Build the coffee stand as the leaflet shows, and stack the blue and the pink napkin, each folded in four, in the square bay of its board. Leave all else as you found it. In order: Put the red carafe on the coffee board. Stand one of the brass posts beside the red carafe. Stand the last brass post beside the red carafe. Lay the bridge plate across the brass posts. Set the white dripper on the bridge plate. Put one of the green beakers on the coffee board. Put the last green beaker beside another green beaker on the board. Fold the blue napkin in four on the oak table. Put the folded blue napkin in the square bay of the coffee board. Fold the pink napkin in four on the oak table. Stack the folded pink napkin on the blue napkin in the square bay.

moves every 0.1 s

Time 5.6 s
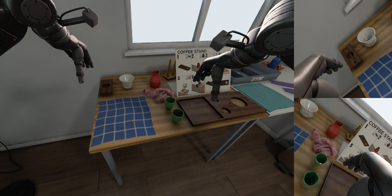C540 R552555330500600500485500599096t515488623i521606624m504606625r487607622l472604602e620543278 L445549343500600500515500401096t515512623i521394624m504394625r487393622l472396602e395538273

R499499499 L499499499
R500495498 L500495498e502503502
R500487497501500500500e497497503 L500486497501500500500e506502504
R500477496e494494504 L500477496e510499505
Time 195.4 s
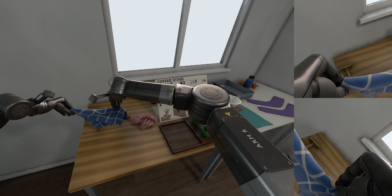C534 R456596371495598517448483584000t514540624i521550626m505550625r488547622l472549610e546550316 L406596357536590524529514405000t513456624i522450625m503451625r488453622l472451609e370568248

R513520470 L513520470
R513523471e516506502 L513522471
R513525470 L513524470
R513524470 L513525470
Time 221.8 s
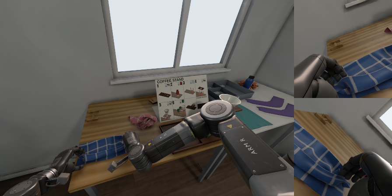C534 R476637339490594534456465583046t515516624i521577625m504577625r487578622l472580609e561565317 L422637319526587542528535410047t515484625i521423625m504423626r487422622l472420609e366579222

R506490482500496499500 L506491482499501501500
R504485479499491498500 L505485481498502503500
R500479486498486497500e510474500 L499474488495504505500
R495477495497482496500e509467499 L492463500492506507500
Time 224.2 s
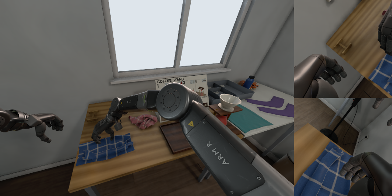C534 R446628340501600500404501472046t515516624i521577625m504577625r487578622l472580609e523544309 L400601327500600499495499400047t515484625i521423625m504423626r487422622l472420609e366566234

R499499500
hold
hold
R500499499500500501500t500501500l500499500 Lt500498500i500501500m500501500r500501500l501500500
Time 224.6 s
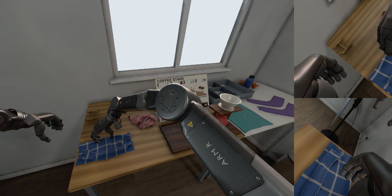C534 R446628340500600500404500471046t515516624i521577625m504577625r487578622l472580609e522545309 L400600327500600499495499400046t515484625i521423625m504423626r487422622l472420609e366567234

R494499497500502504500t500507500i500495500m500494500r500494500l500494500 Lt500492500i500506500m500507500r500506500l501506500
R487498494499505507500t500512500i500489500m500489500r500488500l500488500e506507504 Lt500488500i500512500m500512500r500512500l500512500
R483497492498507510500t500508500i500492500m500492500r500492500l500494500e512512507 Lt500493499i500503499m500502499r500507500l500507500
R483496493498508511500t501507499i500497500m500499500r500496500l500496500e514513507 Lt500499500i500501500m500502500r500501500l500500499
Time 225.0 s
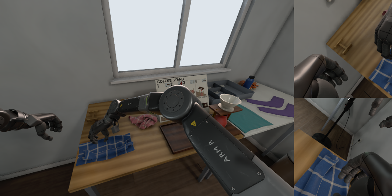C534 R440628339490600498403490478027t515526624i521568625m504568625r487568622l472570609e525548310 L400601328500600499495499400029t515474624i521430625m504430625r487431622l472429609e366567234

R483496493499509512500t500501500i500500501m500499500r500498500l500498500e512512507 Lt500497500i500503500m500503500r500503500l500502500
R482496493499510512500t500502499i500499500e511513506 Lt501491498i500507499m500505499
R482495494498511512500t501512497i500493498m500495499r500498500e511513505 Lt500499500i500501500m500502500r500502500l500502500
R483493496498512512500t500499500i500499500m500500501e510514505 Lt500499500i500501500m500501500r500501500l500502500
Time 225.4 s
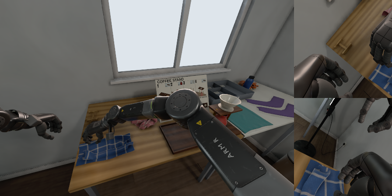C534 R432627337474597499404474492017t516533623i521565624m504566625r487566622l472568609e530552313 L400601328500600499495499400022t516471624i521434625m504434625r487433622l472431609e366567234

R485492497498514511500t500507499i500495500m500499500e509511504 Lt500491498i500504499m500503499
R487492498497515511500t499495502i500502501e507507502 Lt500501500i500501500m500501500
R490492499497516510500t500503500i500498500m500498500e505505502 Lt500497500i500501500m500501500
R493493501497516509500t500495501i500502500m500499500 Lt499506502i500498501m500499501
